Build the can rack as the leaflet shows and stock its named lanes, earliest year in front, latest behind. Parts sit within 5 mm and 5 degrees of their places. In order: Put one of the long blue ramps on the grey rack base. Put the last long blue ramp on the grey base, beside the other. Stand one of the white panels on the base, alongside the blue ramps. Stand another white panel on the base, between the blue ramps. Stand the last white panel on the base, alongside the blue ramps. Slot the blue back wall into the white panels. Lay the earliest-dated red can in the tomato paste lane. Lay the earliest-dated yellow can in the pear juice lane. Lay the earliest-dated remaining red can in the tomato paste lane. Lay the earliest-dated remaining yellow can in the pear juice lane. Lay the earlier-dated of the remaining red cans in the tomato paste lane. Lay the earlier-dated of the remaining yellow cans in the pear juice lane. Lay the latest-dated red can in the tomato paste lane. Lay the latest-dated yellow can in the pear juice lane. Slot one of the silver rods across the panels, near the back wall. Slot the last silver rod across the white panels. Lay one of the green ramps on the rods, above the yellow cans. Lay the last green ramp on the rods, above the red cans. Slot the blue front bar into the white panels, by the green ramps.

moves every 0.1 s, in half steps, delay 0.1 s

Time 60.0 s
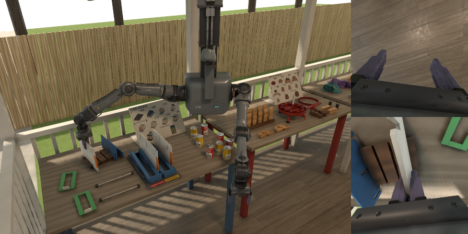C527 R341740617499600500423499437010e414652654 L579782525500600500600500498094e598721613

hold
hold
R500484500
R504466498
R528452492500502500500
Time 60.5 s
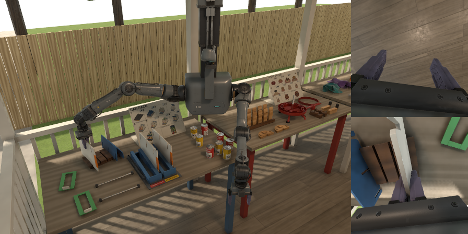C527 R342738617499600500423499437010e414651654 L580782525500600500600500498094e598721613

R555446488500504500500e512440529
R581440482498504500500e515428545
R601438479498504498500
R607436477498506498500
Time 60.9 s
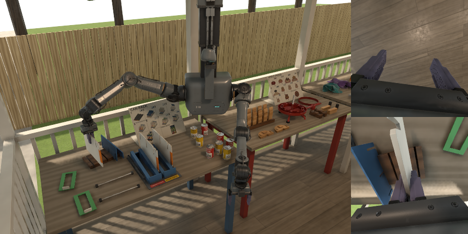C527 R356727614499600499421498439010e416638660 L579782525500600500600500498094e598721613

R607438477498506500500
R607438477498506500500
R609440476498506500500
R613448476498506500500
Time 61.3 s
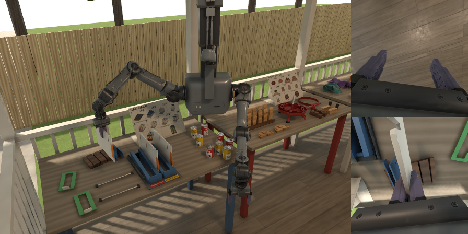C527 R379713609498600497418497443010e422625671 L579782525500600500600500498094e598721613

R616460474498506498500
R616484474498506498500e504494522
R614510474496506500500e493506511
R603546479498506500500
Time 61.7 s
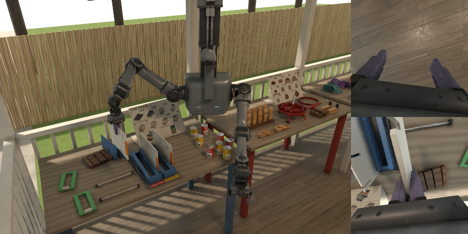C527 R404708603497600496415495447010e425619678 L579782525500600500600500498094e598721613

R585574480498504498500
R567590485498504498500
R553586488
R534568494
